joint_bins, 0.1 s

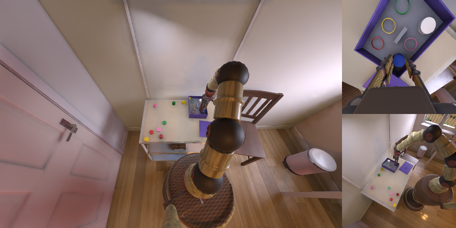R joints 37 29 32 82 0 37 -53, 518 -368 91, 0 0 -100, 27 -96 0, 38. Torso joints 231. Base. Camera 40 161 951, 52 -22 -82, -38 -92 0

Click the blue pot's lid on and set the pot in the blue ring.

128 127 128 129 128 128 128 57 128 128 128 128
